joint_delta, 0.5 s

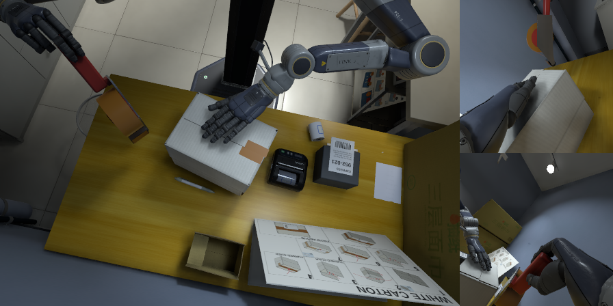R joints 73 51 -40 78 129 -89 -64, 464 -325 1117, 38 75 -54, 23 48 84, 17, tips 17 28 124, 22 61 125, 4 58 124, -10 43 55, -22 42 51. L joints 49 71 -104 118 31 -43 46, 447 24 917, 22 -19 -96, -71 65 -29, 27, tips 55 -104 74, 26 -140 101, 5 -151 105, -18 -143 98, -40 -123 85. Torso joints 563. Base. Camera 769 33 1645, -30 1 -95, -21 98 7

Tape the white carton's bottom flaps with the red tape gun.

R522565448644331691643485t502533487i498482493m502487493r500500500l501499501 L387315523444197354664503i500496495m499497498r500500500l500500500 T501 B500500500
